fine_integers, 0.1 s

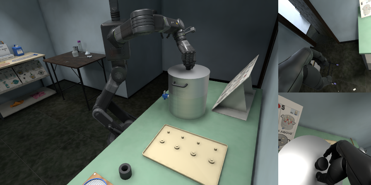R 410 -363 307, 0 0 -100, 37 -93 0, 30, tips 15 16 124, 15 78 126, 7 43 74, -10 40 65, -21 40 59. L 384 332 340, 0 0 -100, -100 0 0, 26, tips 15 -26 124, 24 -67 125, 6 -67 125, -10 -41 66, -21 -39 60. Base. Camera 144 -1261 641, -3 88 -48, 100 -2 -8
41045,-36275,30673,-30835,-5944,12,2964,1510,1593,12423,1516,7790,12556,657,4324,7414,-986,4039,6526,-2136,3952,5860,38422,33150,33972,22219,-22163,49,2590,1464,-2631,12439,2374,-6721,12518,649,-6720,12534,-964,-4068,6583,-2092,-3890,5980,0,0,0

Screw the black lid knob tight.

41100,-36328,30599,-28240,-13715,-39,2998,1518,1583,12424,1518,7795,12554,657,4320,7420,-985,4041,6537,-2160,3954,5941,38401,33112,33964,22224,-22160,31,2578,1465,-2612,12440,2411,-6796,12492,646,-6726,12531,-968,-4075,6583,-2110,-3934,5941,9,8,2
